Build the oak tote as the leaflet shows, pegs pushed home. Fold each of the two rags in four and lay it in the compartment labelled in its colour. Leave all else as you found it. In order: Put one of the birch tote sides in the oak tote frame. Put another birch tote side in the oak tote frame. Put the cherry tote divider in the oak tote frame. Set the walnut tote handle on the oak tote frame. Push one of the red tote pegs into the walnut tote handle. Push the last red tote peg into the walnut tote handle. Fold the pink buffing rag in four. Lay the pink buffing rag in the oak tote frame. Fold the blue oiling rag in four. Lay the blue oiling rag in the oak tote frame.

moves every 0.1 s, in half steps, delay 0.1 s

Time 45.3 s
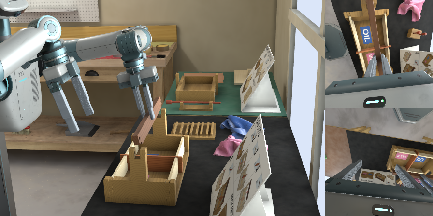C518 R441606547530595496514500599128e366577496 L484630618521598497597479484017e470574705

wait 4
L499496505
hold
hold
hold
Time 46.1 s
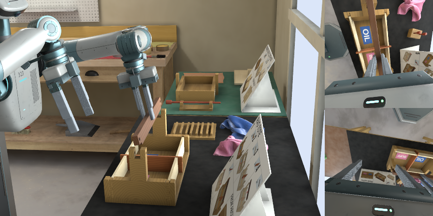C518 R441606547530595496514500599128e366577496 L484631618521598497597479484017e470575705

hold
L499500503
L499506503
L501514502
L499518503
L498516501
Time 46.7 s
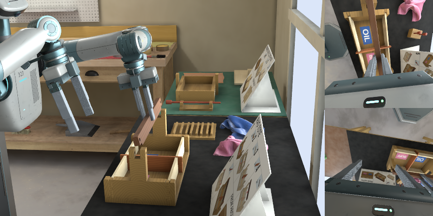C518 R441606547530595496514500599128e366577496 L484632618521598497597479484017e471576705

L497514502
L495508503
L493506504
L493504504501502506500
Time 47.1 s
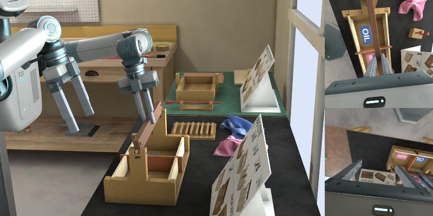C518 R441606547530595496514500599128e366577496 L484635618521598496597479484017e471577705

L495504503502502512500
L498506504504500519500
L498506501504500523500
L498506501505500525500
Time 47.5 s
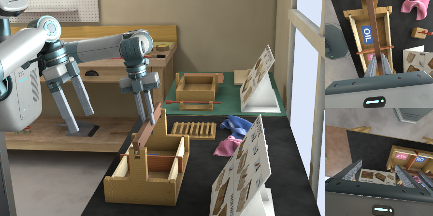C518 R441606547530595496514500599128e366577496 L484636618514599498598486484017e471579704

L498508501504500523500
L498514501503500517500
L499522503
L499524503
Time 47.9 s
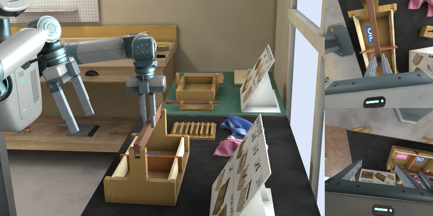C518 R441606547530595496514500599128e366577496 L484638618501600500599499483017e471582702

L499522503
L499514503
L499508503
hold
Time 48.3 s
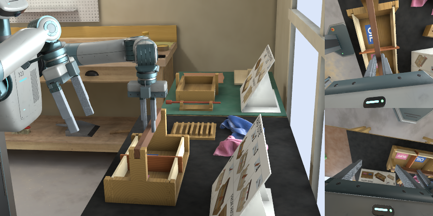C518 R441606547530595496514500599128e366577496 L484642618500600500599500483017e471584702

hold
L499502503500500500521
hold
hold
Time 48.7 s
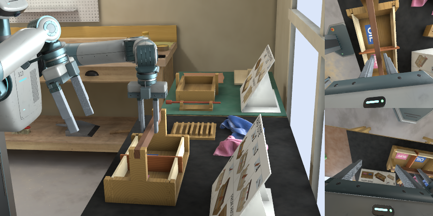C518 R441606547530595496514500599128e366577496 L484642618500600500599500483038e471585702

hold
R504500507502504499500 L497492502
R515502514507510500500 L497480502
R537510529515522503482 L498460508
R564518544526536506500 L500438521499500498500e498462513
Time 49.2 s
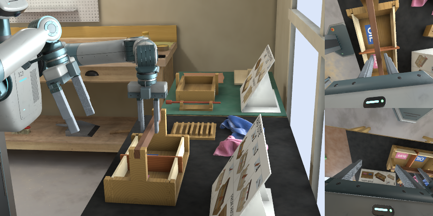C518 R442606548530595497517498599128e368577496 L484641618500600500599500483038e471584702

R593528562536550507468 L502424547498500497500e500452537
R616534579544564509500 L503418579499500494500e501450571
R632536590550572511481 L505424614499500489500e502458605
R641536594552578510500 L506436644498500488500e499468639
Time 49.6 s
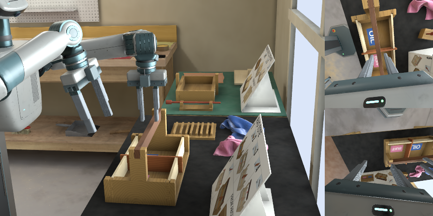C518 R458611557526596508544480587076e383576500 L484630626503600500599497483038e471576712

R645538597554578510482 L508448663498500485500e493478656
R646540594555580508500 L507456673499500487500e479470669
R646542594555580508486 L509456677499500487500e464458670
R647546591555580508500 L509456677499500487500e451462673
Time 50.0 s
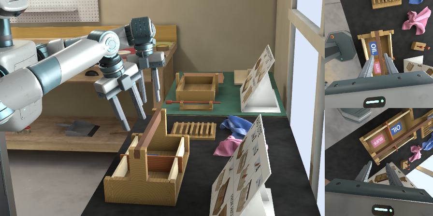C518 R481618573527593525578463551041e400578507 L486621652511599498598488484038e468570739

R648550590555578508500 L507458678498500485500e442478669
R648558590555578508500 L507458678498500485500e437498663
R649562588555578508500 L509458677498500485500e428506656
R648566586553578509500 L509458677498500485500e420512650
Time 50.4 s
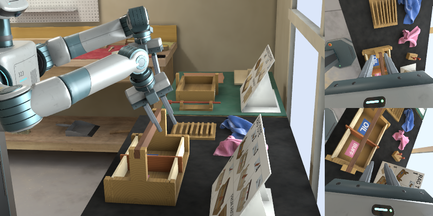C518 R505627587536585539592461501040e414585515 L488614680520598496597480484038e458568767

R647568584553578509500 L508460668499500487500e414510636
R649568583553578509500 L507464653499500487500e418518618
R648568581552576507500 L504470624501500490500e432514590
R646568578552576507500 L502478589500498493500
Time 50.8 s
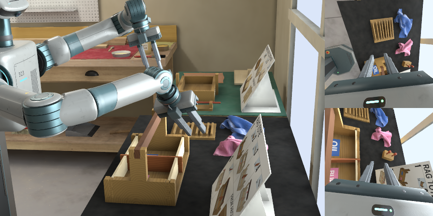C518 R530638601549575544584474451040e427594527 L489608707528596495594472484038e444570789

R633566571547568505500 L501484555
R615564561541558504500 L501492525501500497500
R591556547529542502500
R565546532519528501500
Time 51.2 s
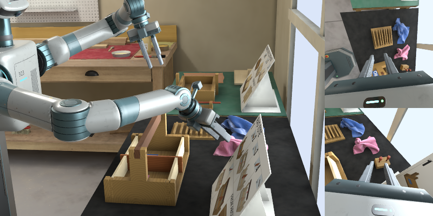C518 R551649613561567542560495420040e438603541 L490606717530595495594469484038e439571794

R540534521
R521522513503508498500
R510514506
L496496498
